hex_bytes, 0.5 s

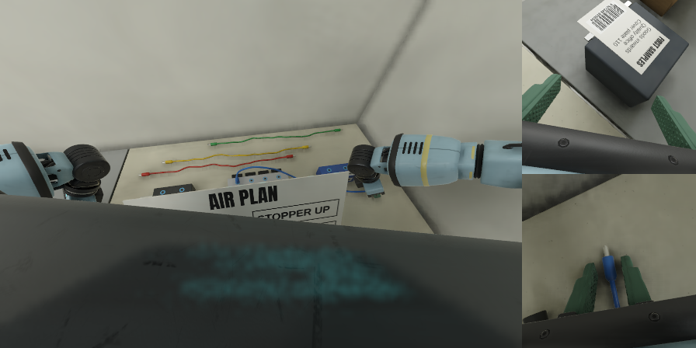R 417 557 311, 60 80 -2, -4 1 -100, 30. L -536 485 171, -53 72 -44, -64 0 77, 110. Base. Head 6 55. Camera 573, 0 82 57, 100 0 0

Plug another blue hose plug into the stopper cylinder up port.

7FE802803800800800FFF80080080080080080000E800800800800800
